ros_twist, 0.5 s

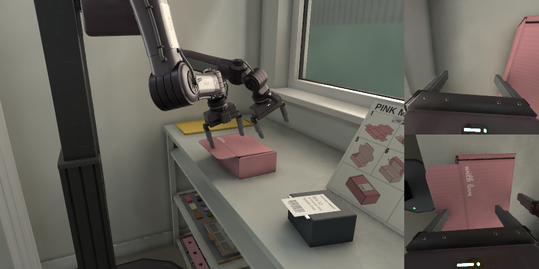R 383 -2 108, 25 1 -97, 97 2 25, 110. L 586 11 121, 42 1 -91, -91 -2 -42, 110. Base. Camera -40 -933 477, 31 89 -32, 94 -34 -3

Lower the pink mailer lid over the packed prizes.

right_twist: {linear: {x: 0.013, y: 0.002, z: -0.050}, angular: {x: 0.00, y: -0.31, z: 0.00}}
right_gripper: {position: 0.110}
left_twist: {linear: {x: -0.013, y: 0.001, z: -0.024}, angular: {x: 0.00, y: 0.00, z: 0.00}}
left_gripper: {position: 0.110}
cmd_vel: {linear: {x: 0.000, y: 0.000}, angular: {z: 0.000}}
